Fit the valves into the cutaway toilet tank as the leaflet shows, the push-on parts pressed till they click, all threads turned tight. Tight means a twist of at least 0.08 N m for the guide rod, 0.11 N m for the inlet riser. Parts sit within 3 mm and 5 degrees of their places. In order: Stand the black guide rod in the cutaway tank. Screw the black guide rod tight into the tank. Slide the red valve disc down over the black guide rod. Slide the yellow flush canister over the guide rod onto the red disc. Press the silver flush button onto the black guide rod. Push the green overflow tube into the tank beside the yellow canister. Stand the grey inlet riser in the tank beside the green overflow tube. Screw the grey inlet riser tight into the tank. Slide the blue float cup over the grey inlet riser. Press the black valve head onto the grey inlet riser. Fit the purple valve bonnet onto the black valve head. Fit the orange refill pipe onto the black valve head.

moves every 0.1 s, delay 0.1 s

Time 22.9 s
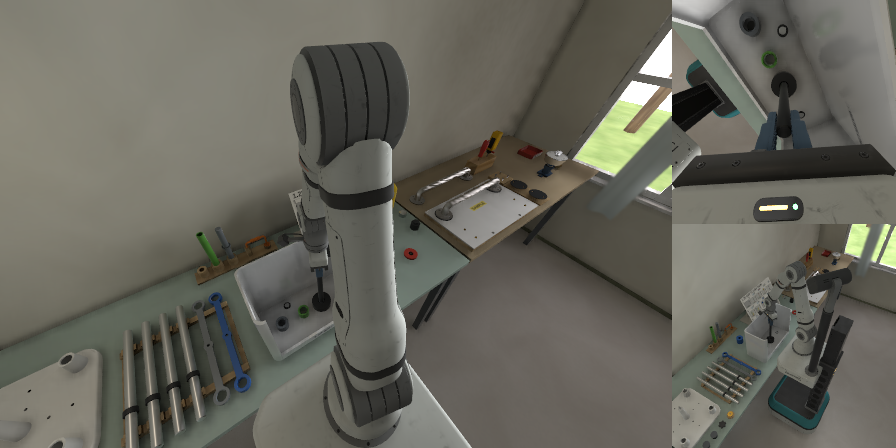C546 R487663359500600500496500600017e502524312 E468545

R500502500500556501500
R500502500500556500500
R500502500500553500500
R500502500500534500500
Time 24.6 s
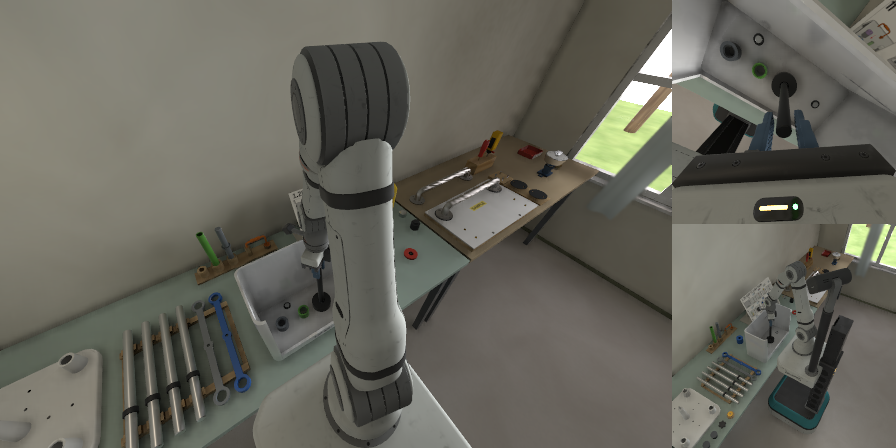C546 R487663359500600500514500599027e502524312 E468545

R500500500500444500500
R500500500500445500500
R500500500500445500500
R500500500500445500500
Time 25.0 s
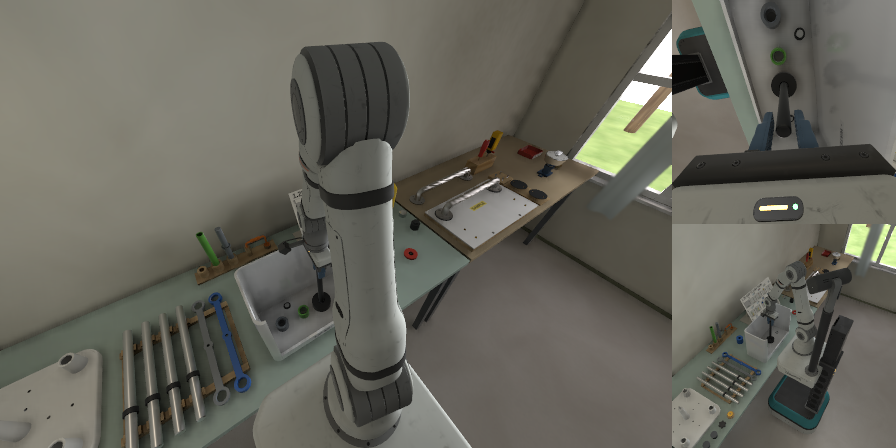C546 R487663359500600500438500578027e502524312 E468545

R500500500500445500500
R500500500500444500500
R500500500500444500500
R500500500500445500500
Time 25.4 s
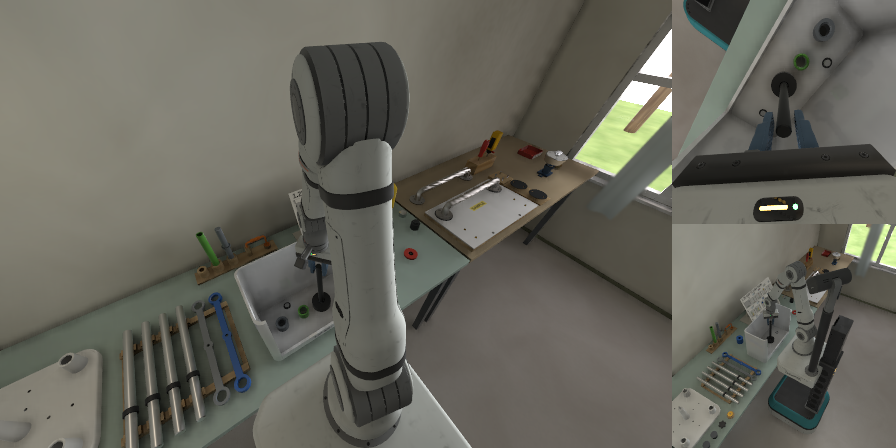C546 R487663359500600500400500508027e502524312 E468545

R500500500500445500500
R500500499500445500500
R500500500500444500500
R500500500500444500500
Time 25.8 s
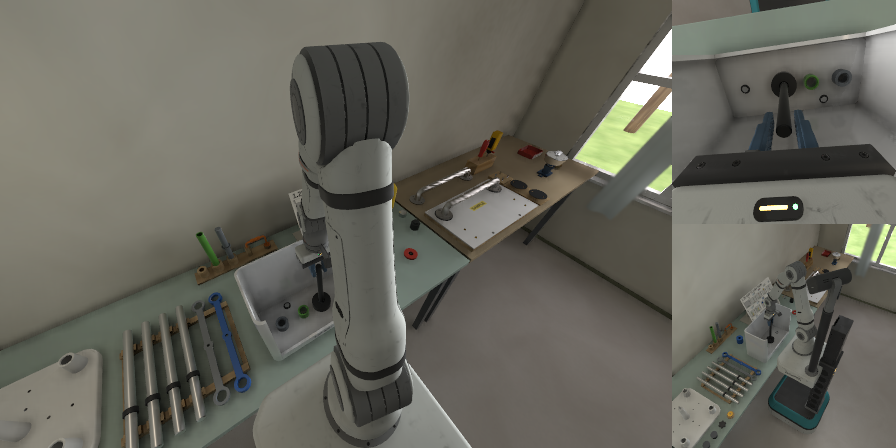C546 R487663359500600500425500434027e502524312 E468545

R500500500500445500500
R500500500500445500500
R500500500500445500500
R500500500500445500500
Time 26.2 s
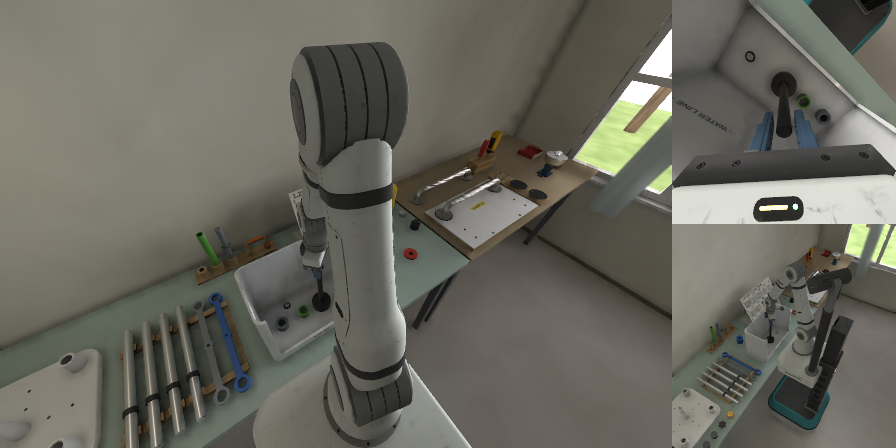C546 R487663359500600500497500400027e502524312 E468545

R500500500500444500500
R500499500500444500500
R500499500500445500500
R500500500500445500500
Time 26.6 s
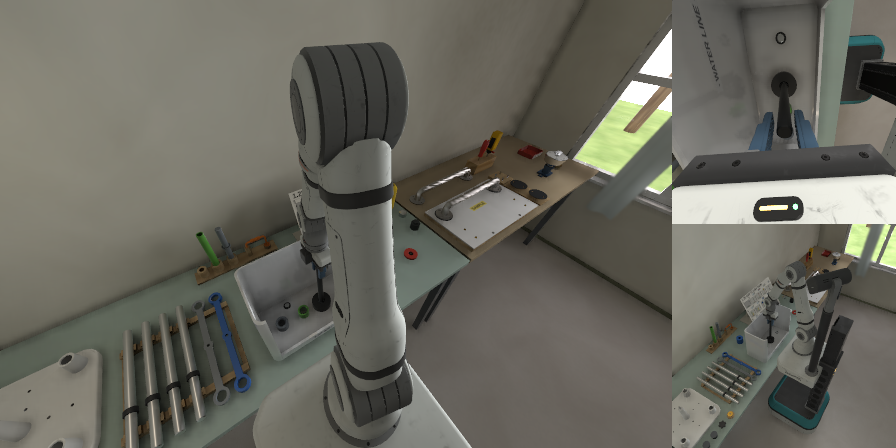C546 R487663359500600500563500423027e502524312 E468545

R500500500500444500500
R500500500500448500500
R500500500500467501500
hold
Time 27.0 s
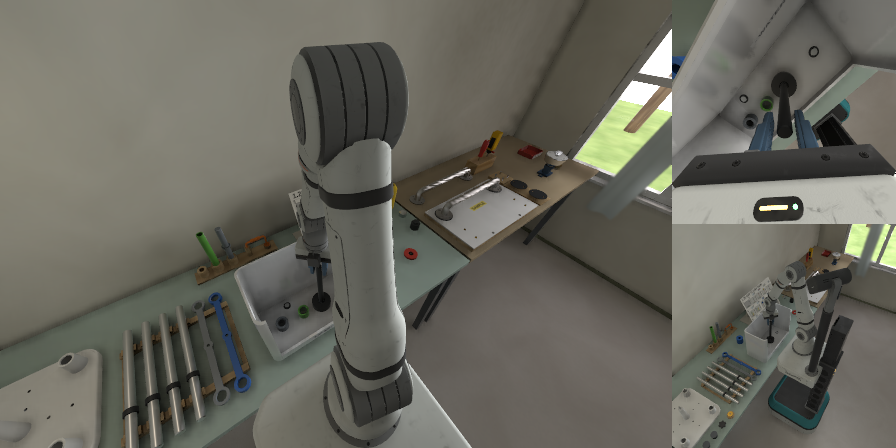C546 R487663359500600500600500498027e502524312 E468545

hold
R501500500500500500484
hold
hold
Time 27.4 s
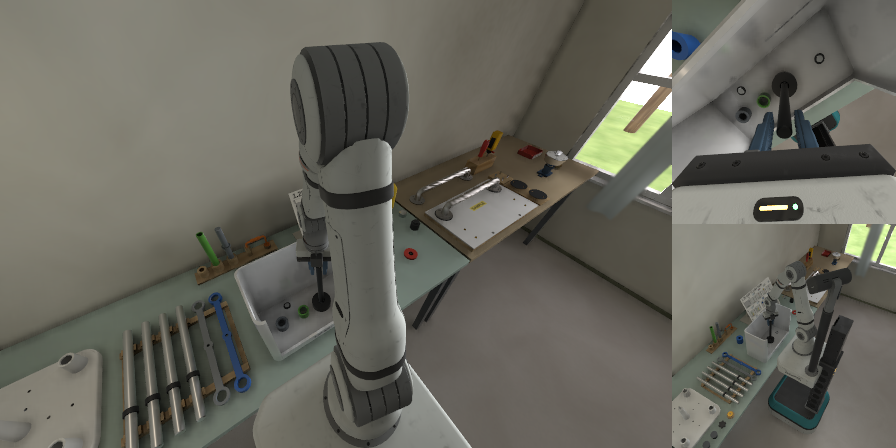C546 R487663359500600500600500502027e502524312 E468545

hold
hold
hold
R500500500500504500493
R500500500500523500504
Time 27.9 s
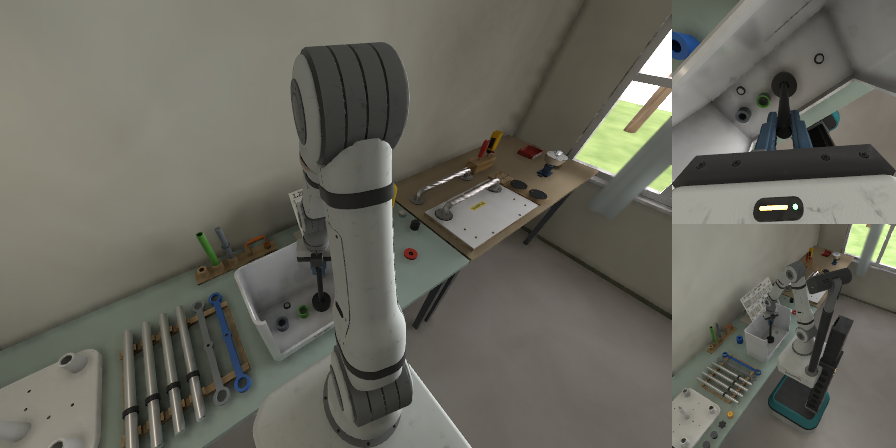C546 R487663359500600500600500502017e502524312 E468545

R500500500500543500500
R500500500500553500500
R500500500500555500500
R500500500500555500500
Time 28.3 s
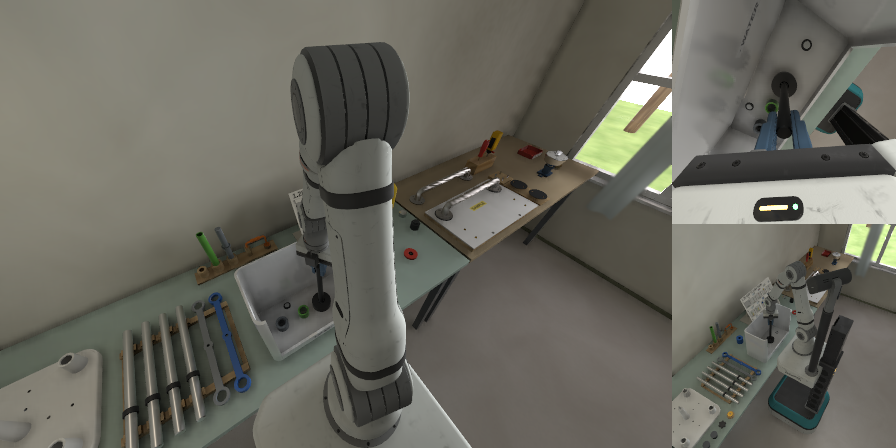C546 R487663359500600500588500452017e502524312 E468545

R500500500500555500500
R500500500500556500500
R500500500500556500500
R499500500500555500500
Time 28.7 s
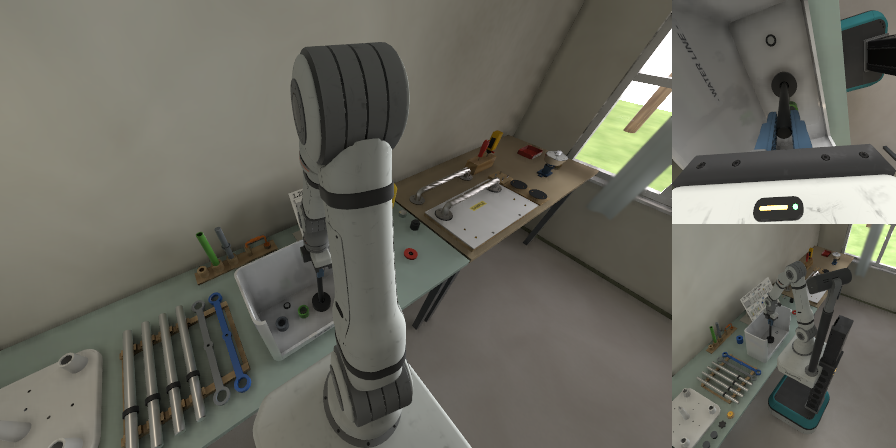C546 R487663359500600500525500403017e502524312 E468545

R499500500500555500500
R500500500500556500500
R500500500499556500500
R500500500499556500500
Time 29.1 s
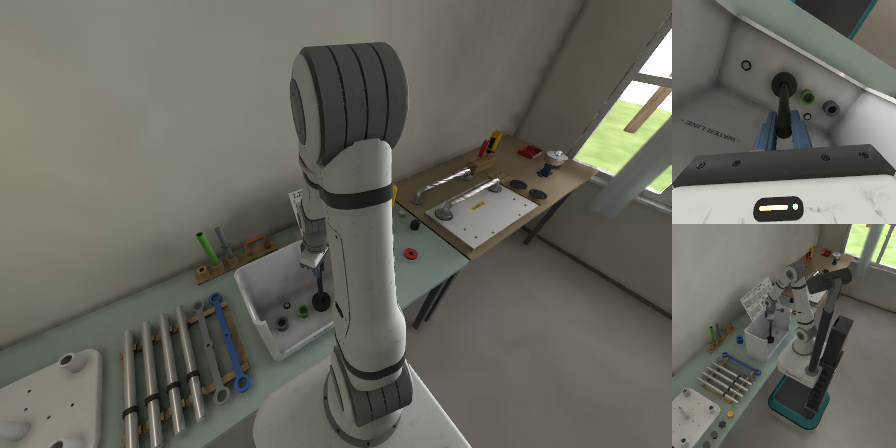C546 R487663359500600500447500415017e502524312 E468545

R499500500500555500500
R499500500500555500500
R500500501500555500500
R500500501500556500500
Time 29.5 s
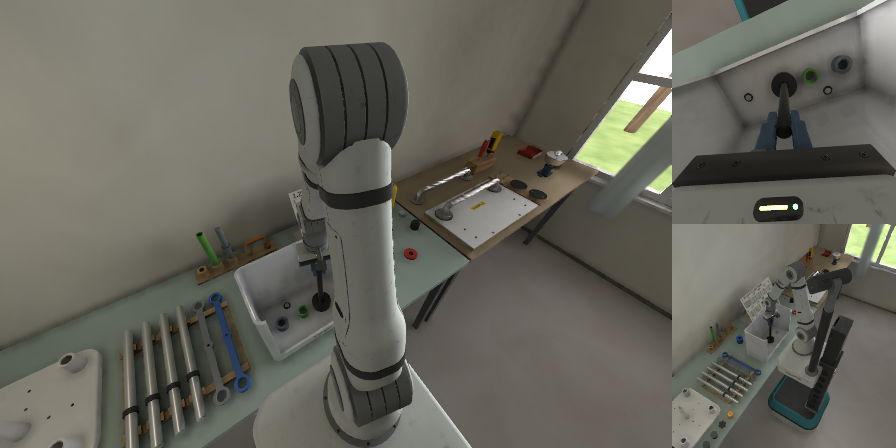C546 R487663359500600500400500490017e502524312 E468545

R500500501500556500500
R500500501500555500500
R500500501500555500500
R500500501500556500500
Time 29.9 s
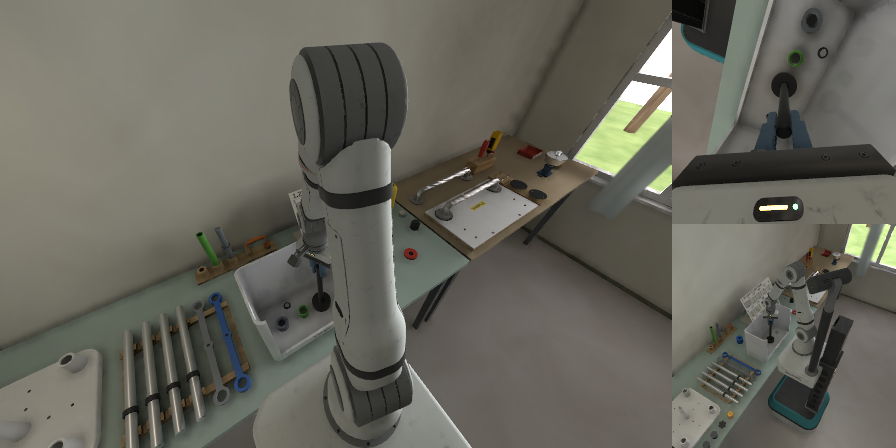C546 R487663359500600500418500558017e502524313 E468545

R500500500500556500500
R500500500500555500500
R500500500500555500500
R500500500500556500500
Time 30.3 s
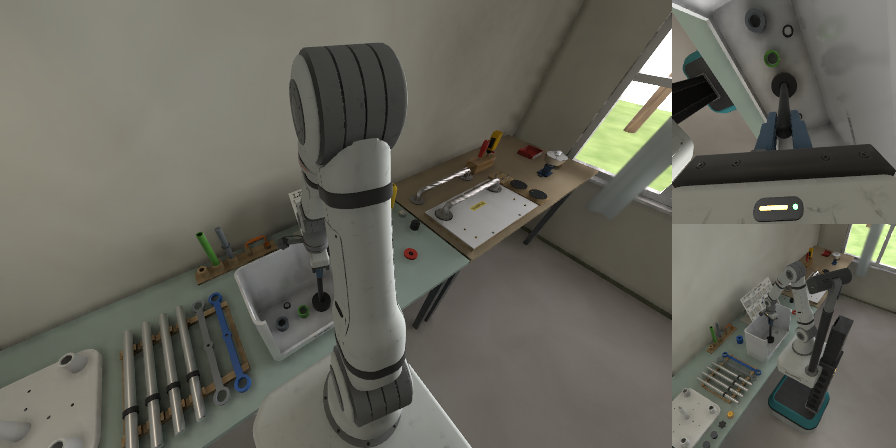C546 R487663359500600500486500599017e502524313 E468545

R500500500500556500500
R500500500500555500500
R500500500500551500500
R500500500500533500500
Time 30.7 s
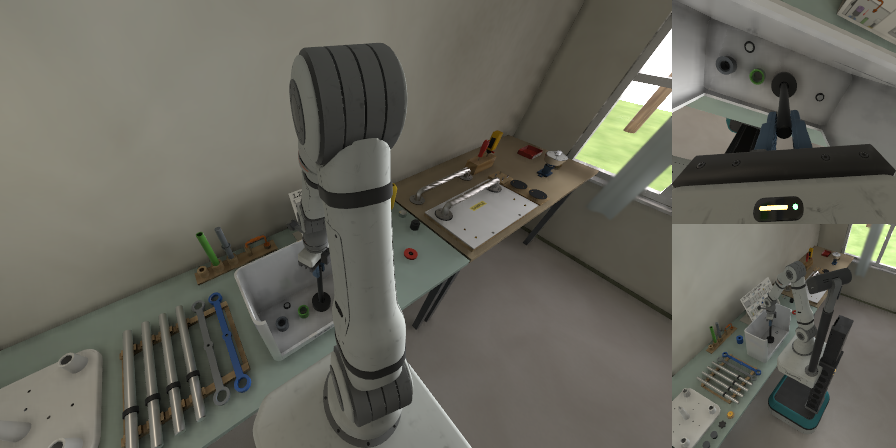C546 R487663359500600500563500578017e502524313 E468545

hold
R500500500500502500500
hold
hold
R500500500500500500510
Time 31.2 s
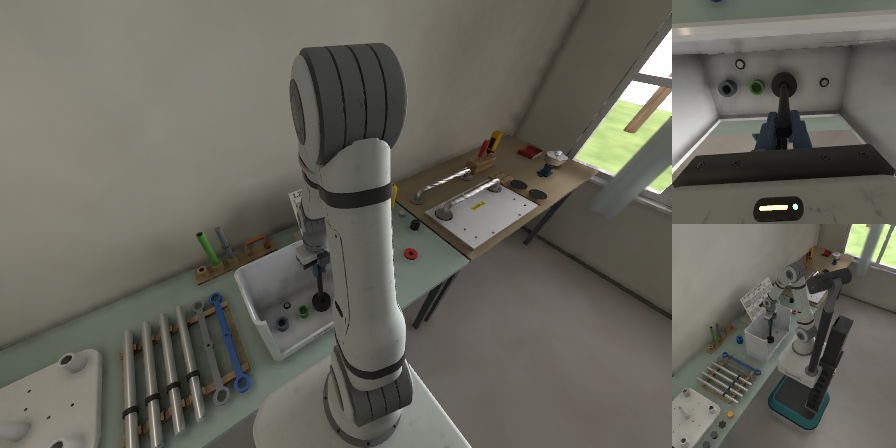C546 R487663359500600500583500556017e502525313 E468545

hold
R500499500
hold
R500500500500496500500
R500500500500477500500
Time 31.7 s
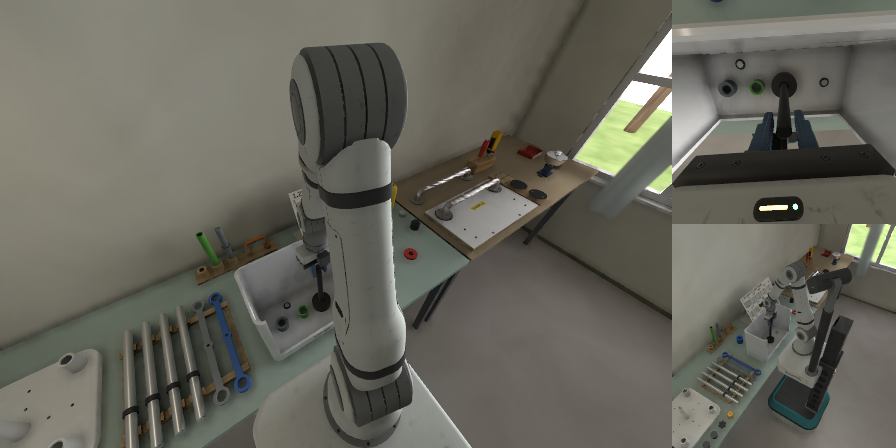C546 R487663359500600500583500556027e502524313 E468545

R500500500500457500500
R500500500500447500500
R500500500500445500500
R500500500500445501500
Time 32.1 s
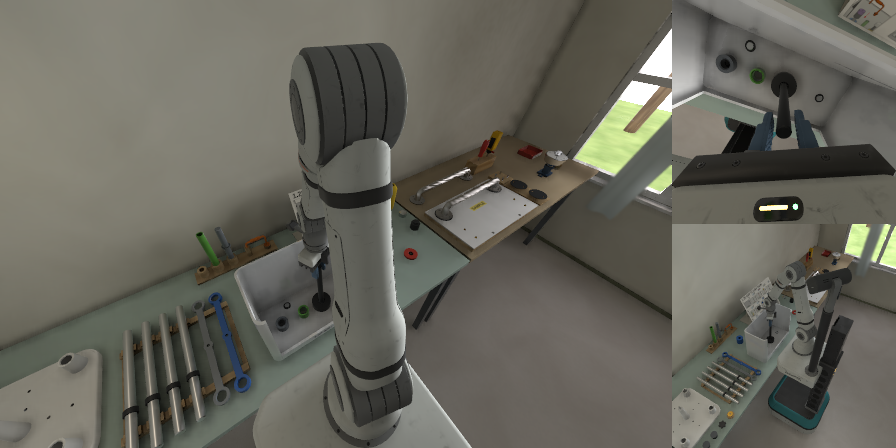C546 R487663359500600500543500590027e502524313 E468545

R500499500500445501500
R501499500500444500500
R500500500500444500500
R500500500500445500500
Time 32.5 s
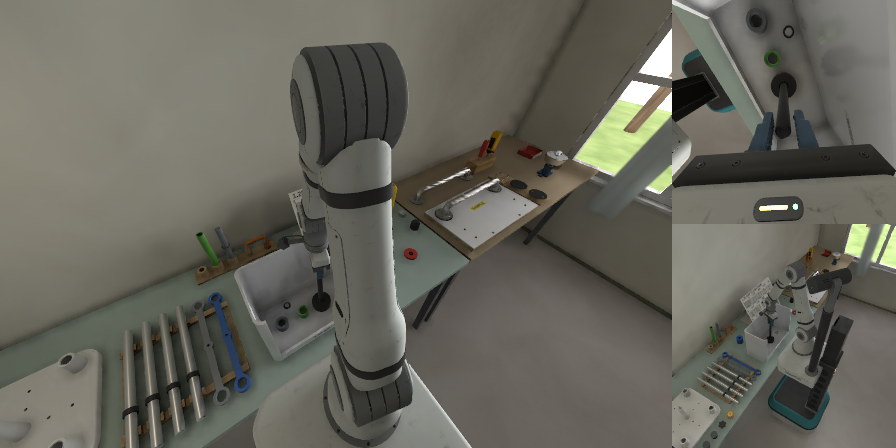C546 R487663359500600500464500593027e502524313 E468545

R500500500500445500500
R500500499500444500500
R500500499500444500500
R500500500500445500500
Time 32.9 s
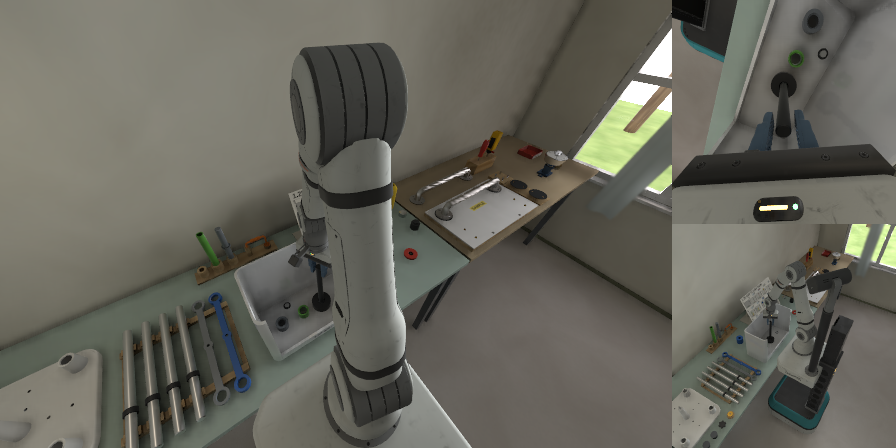C546 R487663359500600500404500528027e502524313 E468545

R500500500500445500500
R500500500500445500500
R500500500500445500500
R500500500500444500500
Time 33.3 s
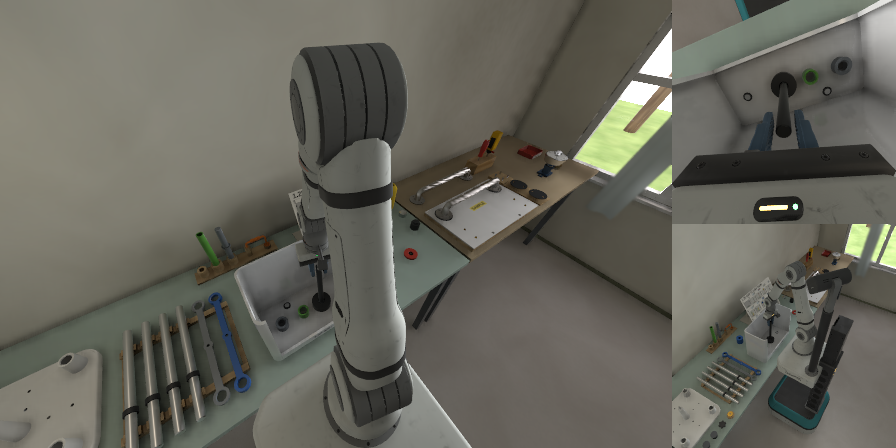C546 R487663359500600500409500459027e502524313 E468545

R500500500500444500500
R500500500500445500500
R500500500500445500500
R500500500500445500500
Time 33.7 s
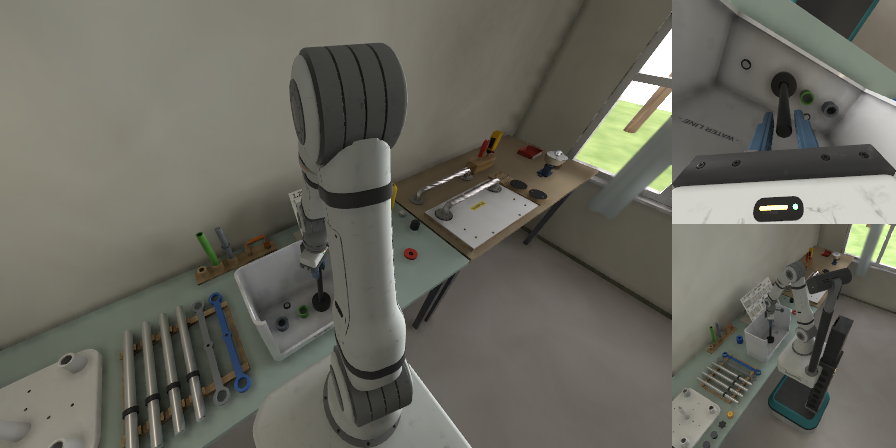C546 R487663359500600500467500406027e502524313 E468545

R500499500500445500500
R500499500500444500500
R500500500500444500500
R500500500500445500500
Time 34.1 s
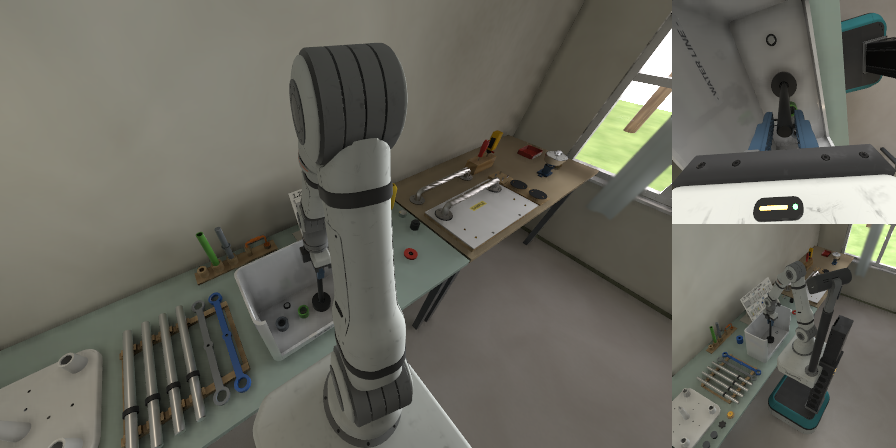C546 R487663359500600500555500417027e502524313 E468545

R500500500500445501500
R500500500500444501500
R501500500501448500500
R500500500501467500500
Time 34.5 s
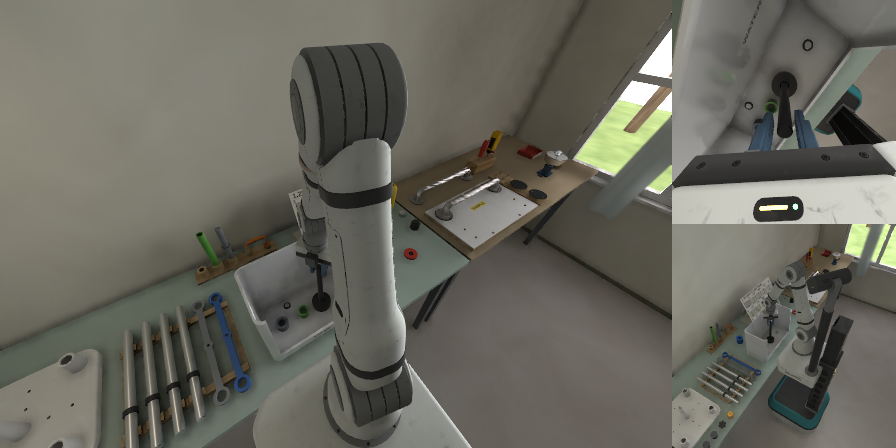C546 R487663359500600500596500473027e502524313 E468545

R500500500500488500500
hold
R500500500500500500484
hold
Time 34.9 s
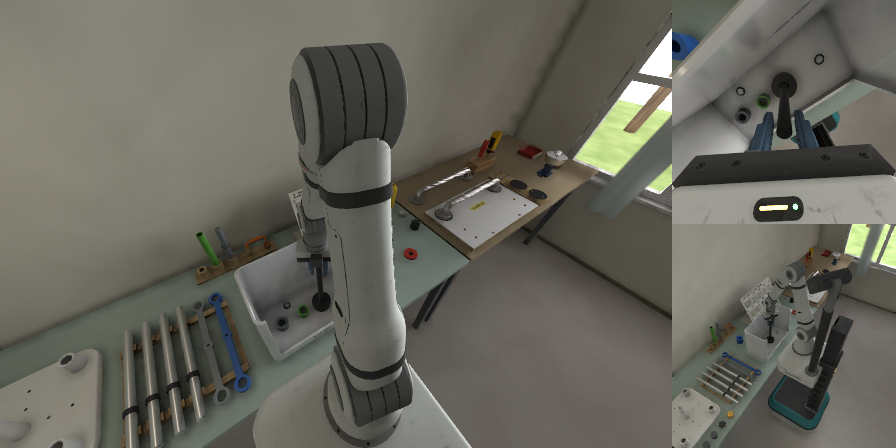C546 R487663359500600500600500502027e502524313 E468545

hold
hold
hold
hold
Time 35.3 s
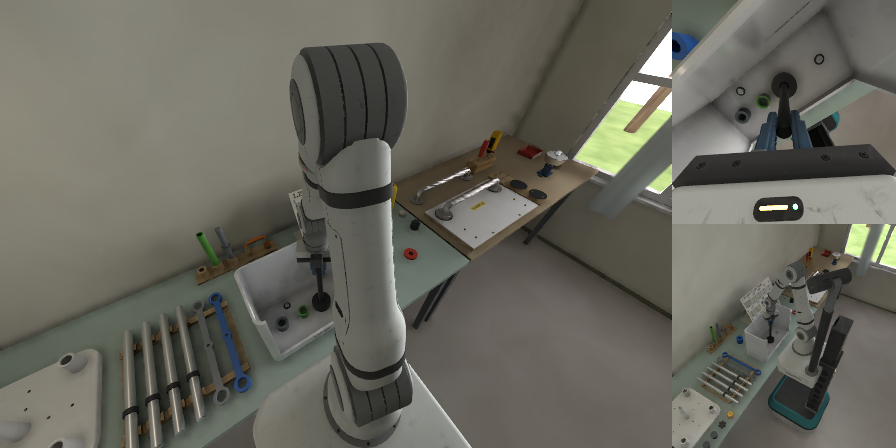C546 R487663359500600500600500502017e502524313 E468545

R500499500500504500493
R500500500500523500504
R500500500500543500500
R500500500500553500500
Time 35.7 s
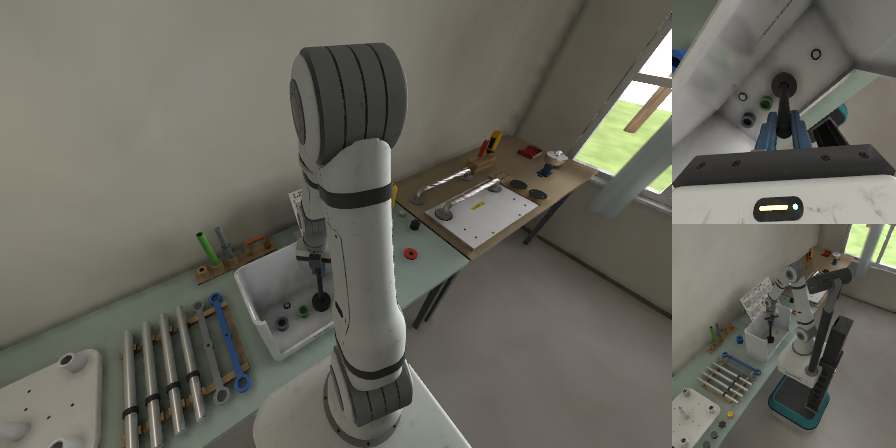C546 R487663359500600500598500480017e502524313 E468545

R500500500500555500500
R500500500500556500500
R500500500500556500500
R500500500500555500500
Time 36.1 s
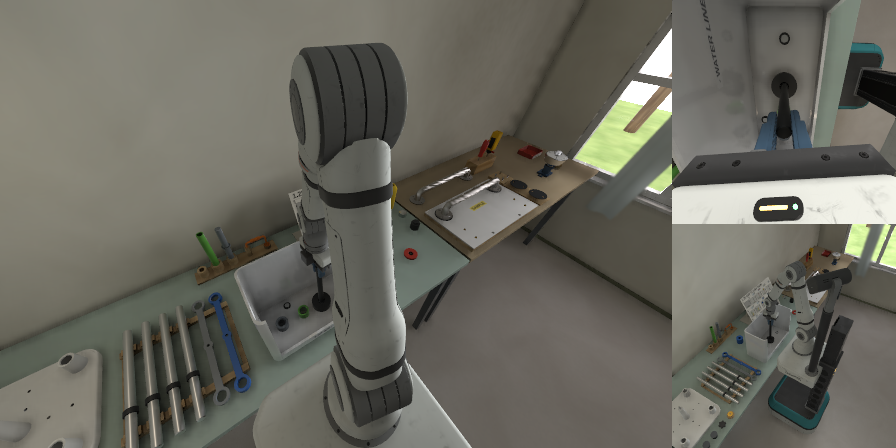C546 R487663359500600500544500410017e502524313 E468545

R499500500500555500500
R499500500500555500500
R500500500500556501500
R500500501500556501500
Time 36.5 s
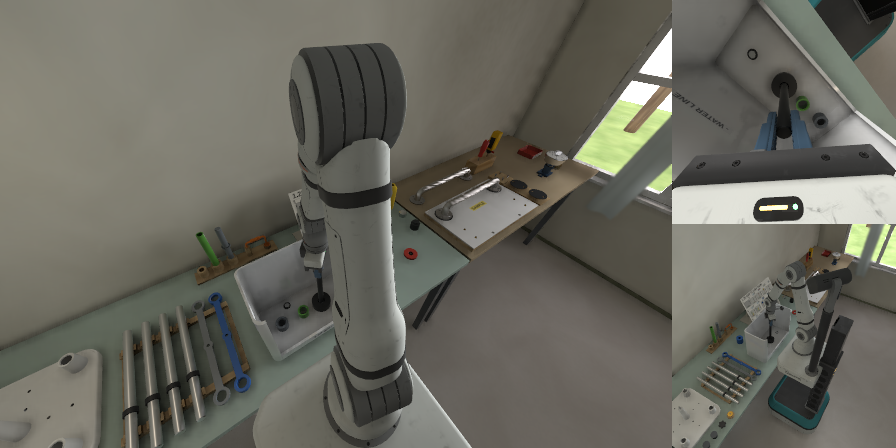C546 R487663359501600500475500403017e502525313 E468545

R499500501500555500500
R499500501500555500500
R500500501500556501500
R500500501500556501500
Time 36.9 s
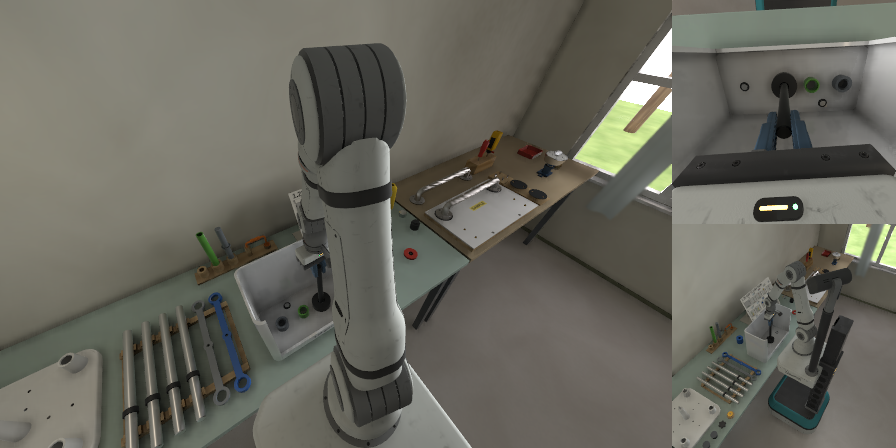C546 R487664359500600500408500461017e502525313 E468545

R499500501500555500500
R499500501500555500500
R500500501500556500500
R500500501500556500500
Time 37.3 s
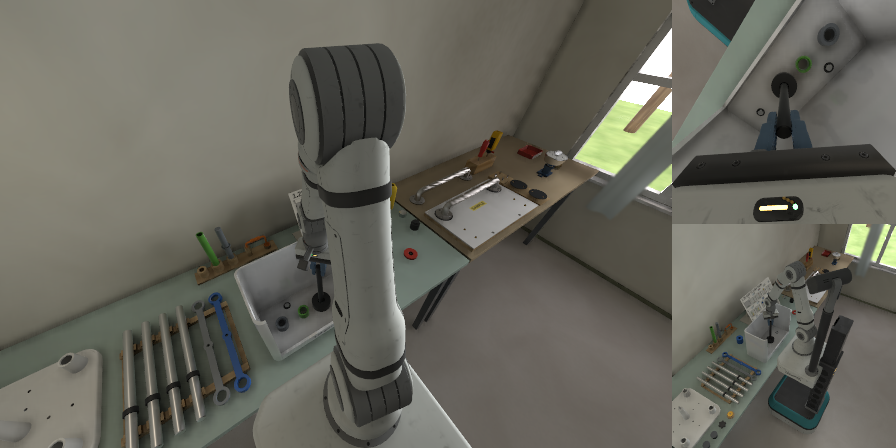C546 R487664359500600500405500530017e502525313 E468545

R500500501500556500500
R500500501500555500500
R500500501500555500500
R500500501500556500500
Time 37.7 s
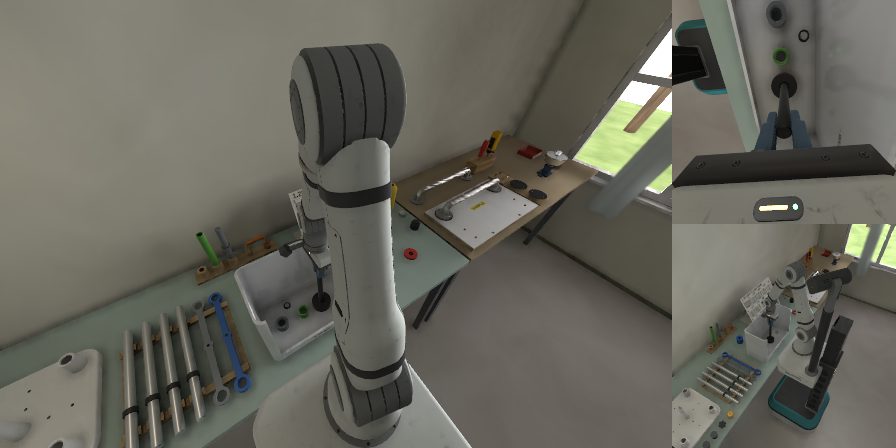C546 R487664359500600500457500590017e502525313 E468545

R500500501500556500500
R500500500500555500500
R500500500500555500500
R500500500500556500500
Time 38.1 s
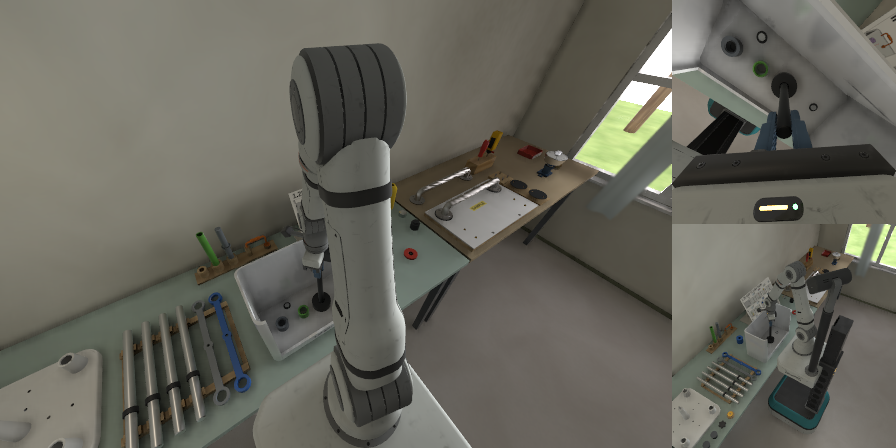C546 R487664359500600500545500589017e502525313 E468545

R500500500500552500500
R500500500500533500500
hold
R500499500500502500500
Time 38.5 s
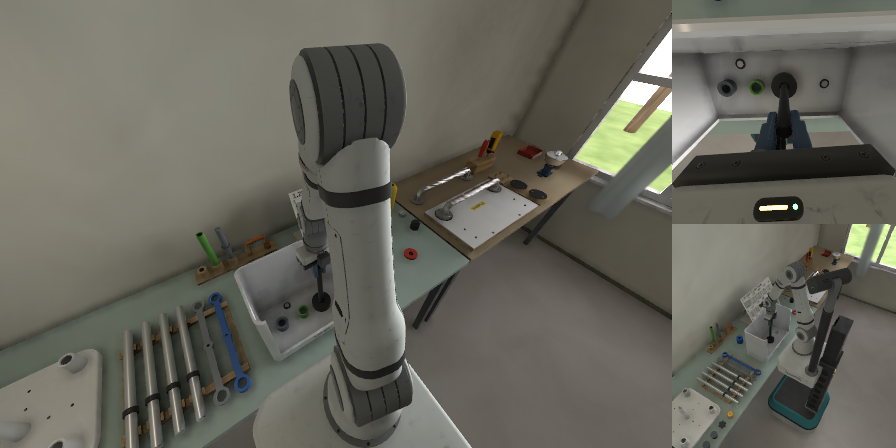C546 R487664359500600500582500557017e502525313 E468545

hold
hold
R500499500500500500510
hold
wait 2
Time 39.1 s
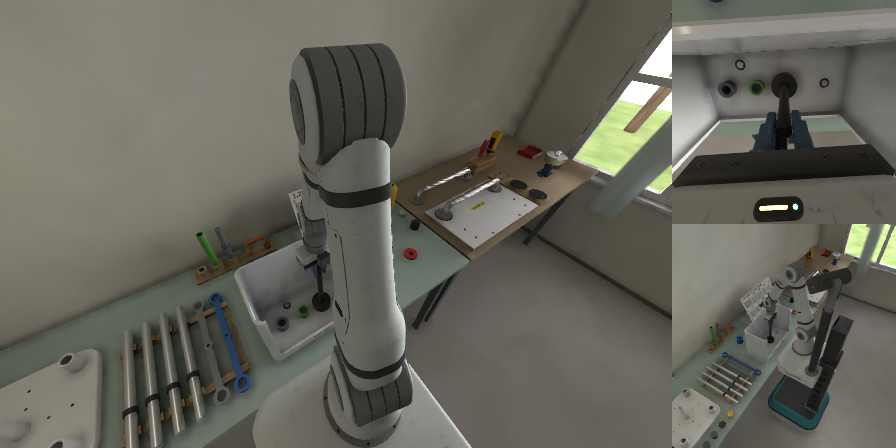C546 R487664359500600500583500556024e502525313 E468545

R500500500500496500500
R500500500500477500500
R500500500500457500500
R500500500500447500500
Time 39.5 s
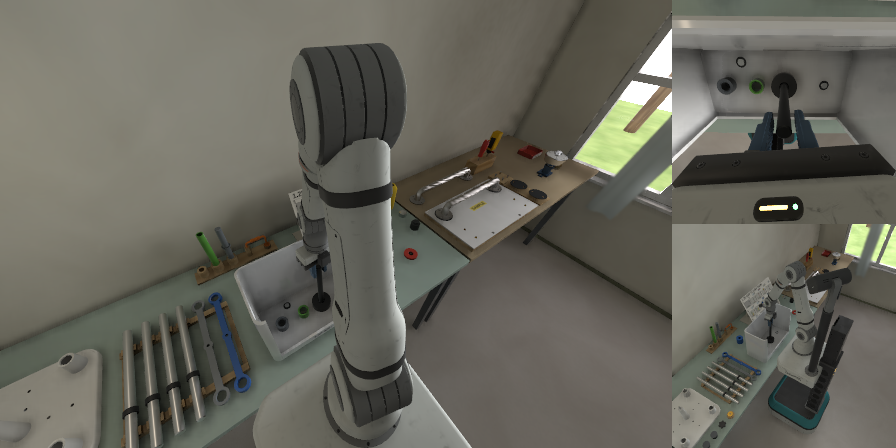C546 R487664359500600500574500567027e502525313 E468545

R500500500500445500500
R500500500500445500500
R500500500500445500500
R500500500500444500500
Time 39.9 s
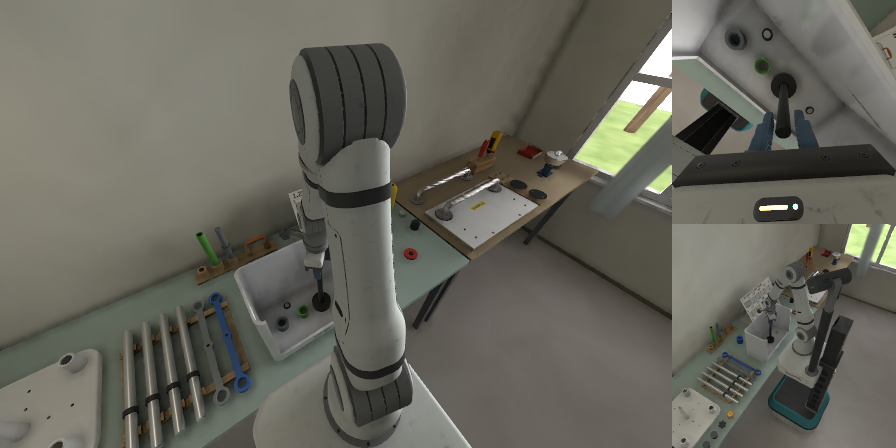C546 R487664359500600500504500600027e502525313 E468545

R500500500500444500500
R500500500500445500500
R500500500500445500500
R500500500500445500500
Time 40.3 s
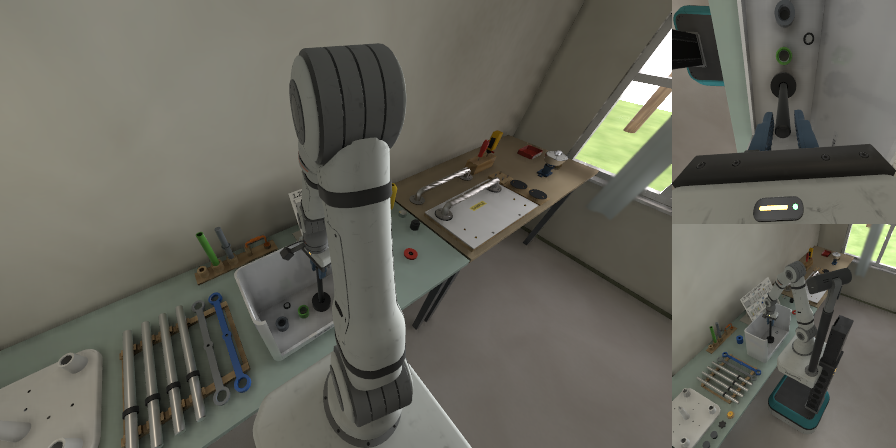C546 R487664359500600500430500572027e502525313 E468545

R501500499500445500500
R501499499500444500500
R500499500500444500500
R500500500500445500500
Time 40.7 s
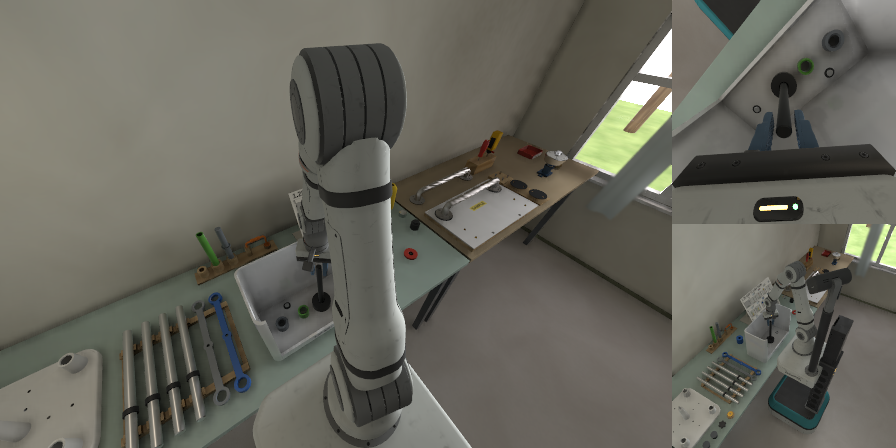C546 R487664359500600500400500498027e502525313 E468545

R500500500500445500500
R500500500500444500500
R500500500500444500500
R500500500500445500500
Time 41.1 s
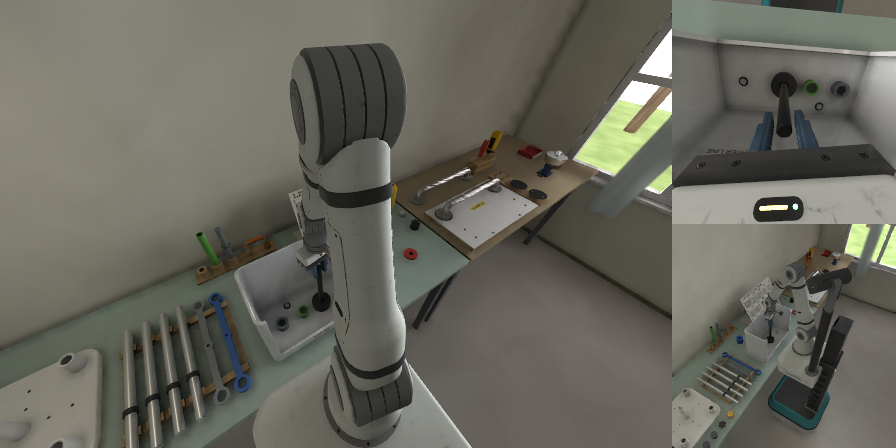C546 R487664359500600500433500426027e502525313 E468545

R500500500500445500500
R500500500500445500500
R500500500500445500500
R500500500501444500500
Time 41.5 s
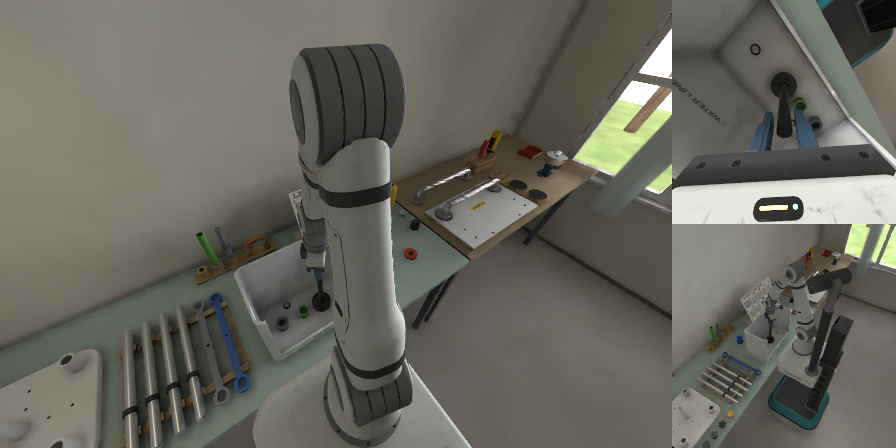C546 R487664359500600500507500400027e502525313 E468545

R500499500501444500500
R500499500500445500500
R500500500500445500500
R500500500500445500500
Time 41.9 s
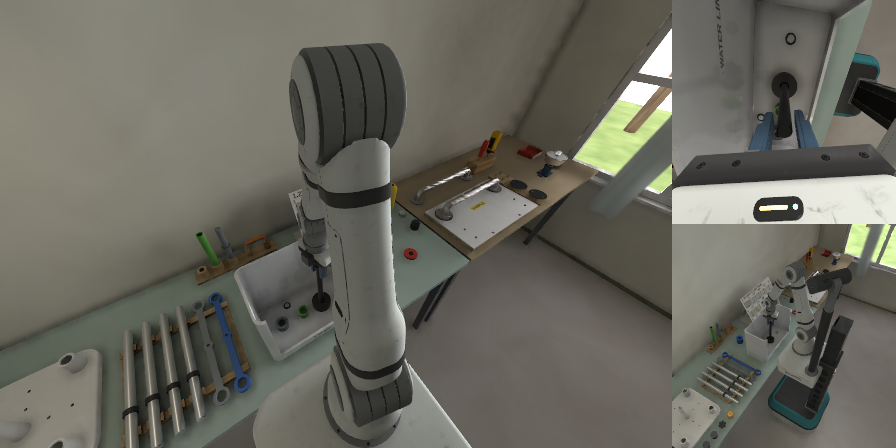C546 R487664359500600500584500445027e502525313 E468545

R500500500500448500500
R500500500500467500500
R500500500500488500500
R500500500500498500500
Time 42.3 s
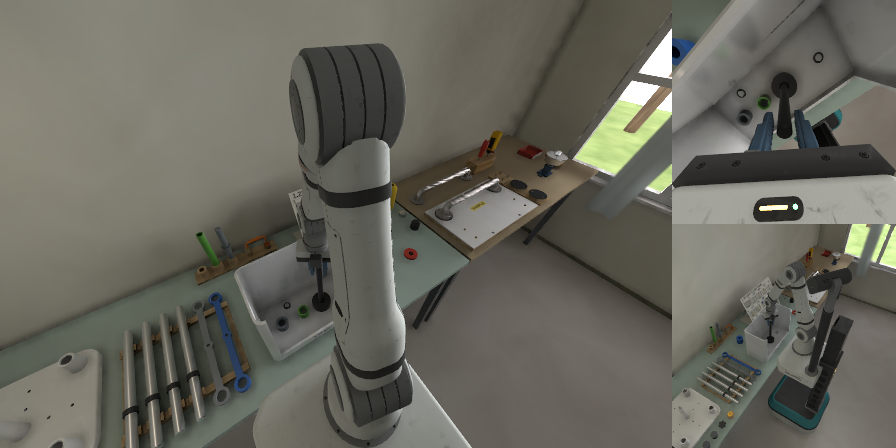C546 R487664359500600500600500501027e502525313 E468545

R500500500500500500484
hold
hold
hold
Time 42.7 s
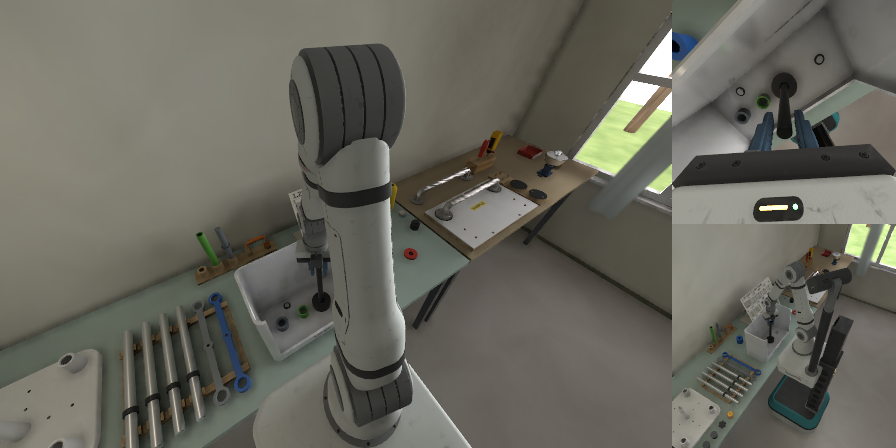C546 R487664359500600500600500502021e502525313 E468545

hold
hold
R500499499500504500493
R500499499500522500504
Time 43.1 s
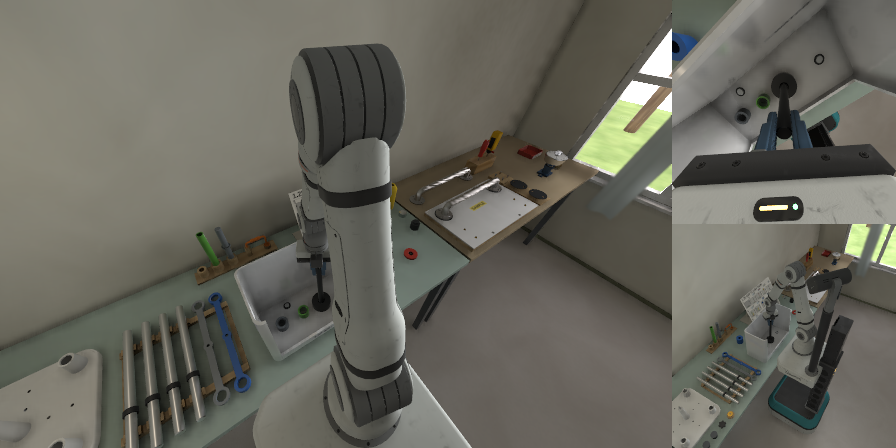C546 R487664359500600500600500501017e502525313 E468545

R500499500500541500500
R500499500500551500500
R500499500500553500500
R499499500500553500500
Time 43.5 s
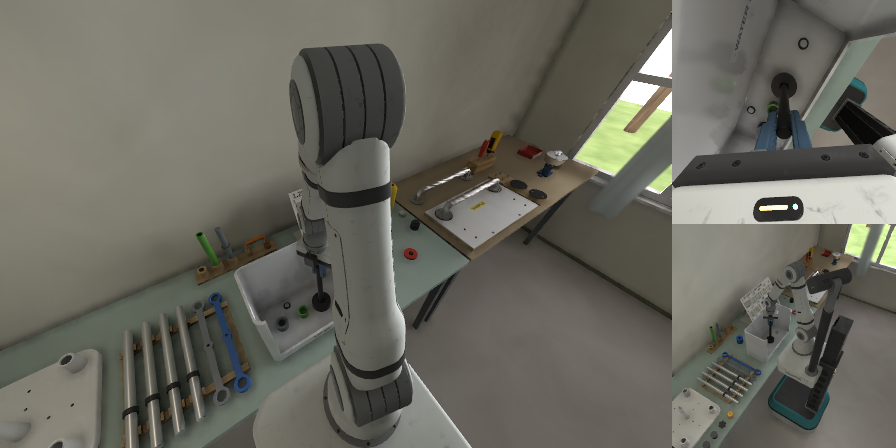C546 R487664359500600500584500445017e502525313 E468545

R499500500500552500500
R499500500500552500500
R499500500500553500500
R499499500500553500500
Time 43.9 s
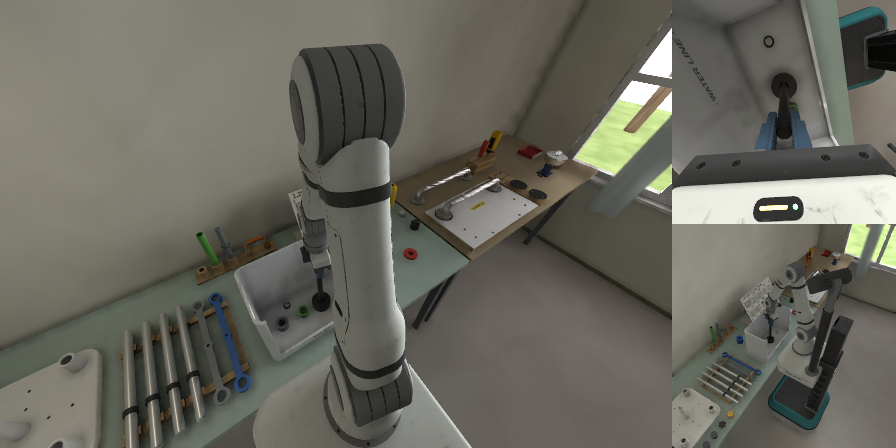C546 R487664359500600500522500402017e501525313 E468545

R499499500500553500500
R499499501500553500500
R499499501500553500500
R499499501500553500500
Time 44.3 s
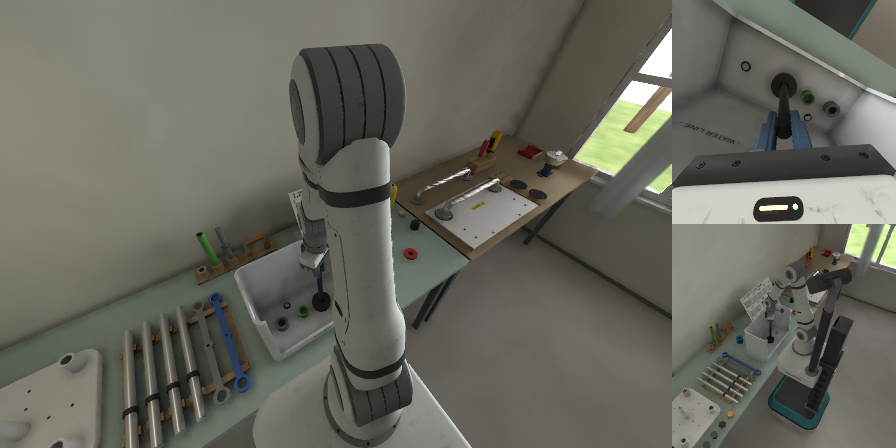C546 R487664359500600500447500415017e502525313 E468545

R499500501500553500500
R499500501500553500500
R499500501500553500500
R499499501500553500500
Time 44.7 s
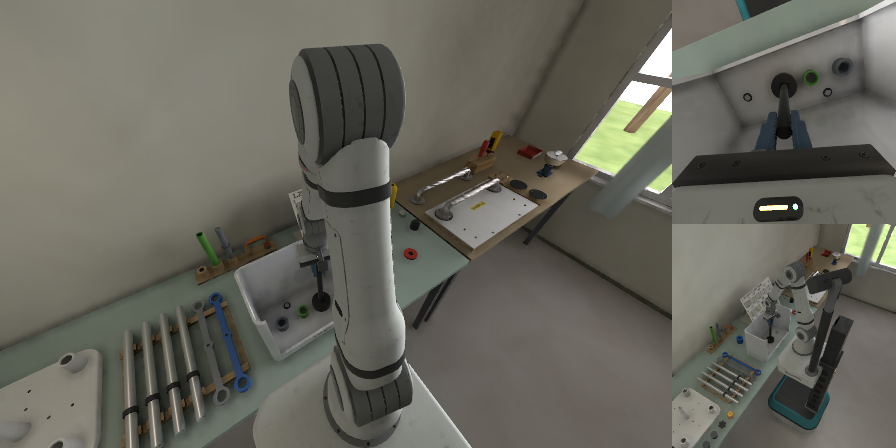C546 R487664359500600500403500477017e502525314 E468545

R500499501500553500500
R500499501500553500500
R500499501500553500500
R500499501500553500500
